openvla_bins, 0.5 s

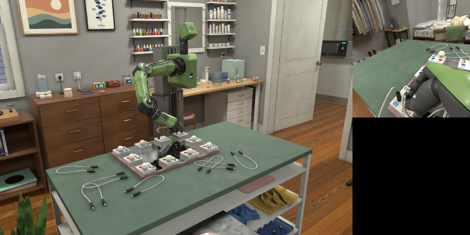R -1 62 1554, 35 58 74, 83 17 -53, 0, tips 14 37 124, 16 59 125, 7 45 64, -10 42 57. Base. Camera 1415, -2 -96 -29

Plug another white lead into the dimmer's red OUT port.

128 132 129 125 131 126 0 128 129 128 128 127 128 128 128 127 128 128 127 128 128 128
